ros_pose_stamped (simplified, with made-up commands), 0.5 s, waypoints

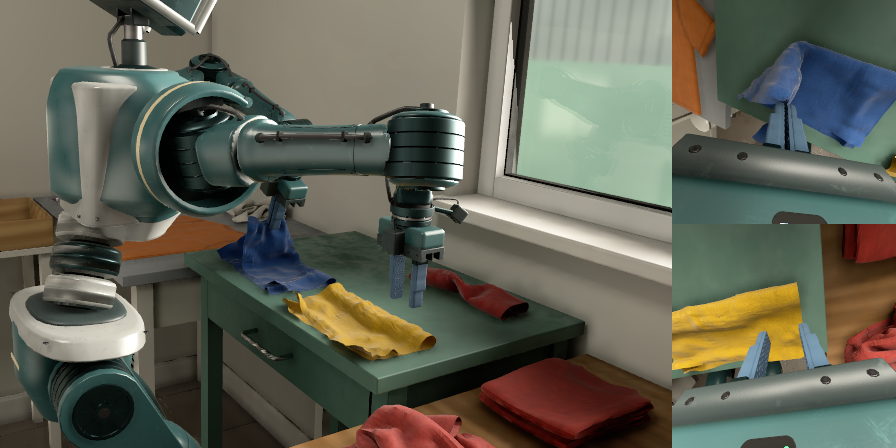R 376 -275 910, 0 0 -100, 1 -100 0, 38. L 378 170 932, -1 37 -93, 2 -93 -37, 2. Base. Camera -340 -1106 1291, 55 80 -24, 83 -56 4
right_pose: {position: {x: 0.3757, y: -0.2746, z: 0.9101}, orientation: {x: -1.000, y: -0.004, z: 0.000, w: 0.002}}
right_gripper: {position: 0.0378}
left_pose: {position: {x: 0.3783, y: 0.1703, z: 0.9316}, orientation: {x: -0.982, y: -0.008, z: 0.004, w: 0.191}}
left_gripper: {position: 0.0024}
base: {forward: 0.0000, left: 0.0000, turn_left: 0.000}

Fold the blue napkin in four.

right_pose: {position: {x: 0.3758, y: -0.2748, z: 0.9100}, orientation: {x: -1.000, y: -0.006, z: 0.002, w: -0.001}}
left_pose: {position: {x: 0.3764, y: 0.1181, z: 0.9098}, orientation: {x: -0.967, y: -0.009, z: 0.002, w: 0.256}}
left_gripper: {position: 0.0043}
base: {forward: -0.0004, left: 0.0000, turn_left: 0.000}
